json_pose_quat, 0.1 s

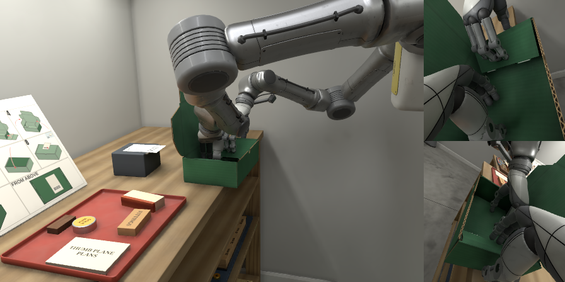R 577 -83 899, 1 10 -100, 17 98 10, 49, tips 13 19 134, 25 83 135, 6 84 136, -12 84 131. L 590 58 868, 0 0 -100, -57 82 0, 43, tips 14 -20 133, 25 -79 135, 7 -78 134, -11 -81 132. Base. Camera 126 950 1226, 45 -85 -26, -89 -46 -4
{"right": {"position": [0.577, -0.083, 0.899], "rotation": [0.002, 0.085, 0.995, 0.050], "gripper": 0.049, "thumb": [0.013, 0.019, 0.134], "index": [0.025, 0.083, 0.135], "middle": [0.006, 0.084, 0.136], "ring": [-0.012, 0.084, 0.131]}, "left": {"position": [0.590, 0.058, 0.868], "rotation": [0.001, 0.300, -0.954, 0.000], "gripper": 0.043, "thumb": [0.014, -0.020, 0.133], "index": [0.025, -0.079, 0.135], "middle": [0.007, -0.078, 0.134], "ring": [-0.011, -0.081, 0.132]}, "base": [0.000, 0.000, 0.000]}

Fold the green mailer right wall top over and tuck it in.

{"right": {"position": [0.580, -0.083, 0.897], "rotation": [0.007, 0.090, 0.995, 0.046], "gripper": 0.048, "middle": [0.006, 0.081, 0.136], "ring": [-0.012, 0.082, 0.131]}, "left": {"position": [0.589, 0.061, 0.846], "rotation": [0.000, 0.300, -0.954, 0.001], "gripper": 0.028, "thumb": [0.015, -0.029, 0.132], "index": [0.025, -0.075, 0.134], "middle": [0.007, -0.078, 0.135], "ring": [-0.011, -0.081, 0.131]}}
